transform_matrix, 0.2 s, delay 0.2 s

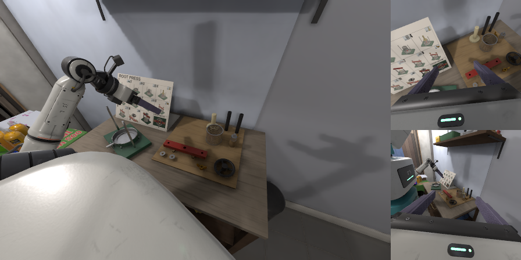R 376 -294 410, 22 96 -19, 97 -23 -6, 128. L 361 555 246, 66 4 -75, 6 -100 0, 112. Base. Head 43 41. Camera 131 57 551, 55 51 -66, 68 -73 0
right matrix: 0.105 0.971 0.215 0.376 0.166 -0.231 0.959 -0.294 0.981 -0.065 -0.186 0.410; gripper: 0.128
left matrix: 0.748 0.055 0.662 0.361 0.041 -0.998 0.037 0.555 0.663 -0.001 -0.749 0.246; gripper: 0.112
base: 0.000 0.000 0.000
head: 0.752 0.721

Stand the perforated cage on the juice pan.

right matrix: 0.105 0.971 0.215 0.376 0.166 -0.231 0.959 -0.294 0.981 -0.065 -0.185 0.410
left matrix: 0.720 -0.141 0.680 0.440 -0.100 -0.990 -0.099 0.470 0.687 0.003 -0.727 0.220
head: 0.750 0.721
